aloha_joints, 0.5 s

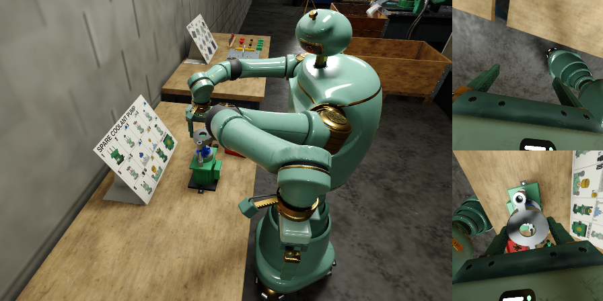R joints 94 1 -79 80 -139 124 128, 466 55 241, 0 0 -100, 100 -6 0, 78. L joints 111 14 68 109 25 129 5, 205 580 360, 0 0 -100, 0 -100 0, 110. Torso joints 319. Base. Camera 299 899 853, 7 -78 -63, -99 -10 2
[1.933, 0.246, 1.187, 1.910, 0.432, 2.259, 0.092, 1.00, 1.642, 0.017, -1.385, 1.404, -2.426, 2.169, 2.242, 0.71, 0.319, 0.000, 0.000, 0.000]

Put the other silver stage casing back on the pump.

[1.933, 0.246, 1.187, 1.910, 0.432, 2.258, 0.092, 1.00, 1.626, 0.018, -1.390, 1.407, -2.432, 2.156, 2.250, 0.61, 0.319, 0.000, 0.000, 0.000]
